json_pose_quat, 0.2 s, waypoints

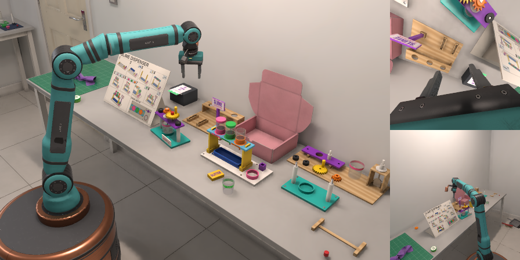R 704 -270 1070, 12 9 -99, -64 77 -1, 65. Base. Camera -530 -1573 1838, 60 62 -51, 72 -69 0
{"arm": {"position": [0.704, -0.270, 1.070], "rotation": [0.073, -0.340, 0.937, 0.023], "gripper": 0.065}, "base": [0.000, 0.000, 0.000]}

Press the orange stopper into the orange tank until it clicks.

{"arm": {"position": [0.723, -0.188, 1.074], "rotation": [0.127, -0.202, 0.971, 0.024]}}
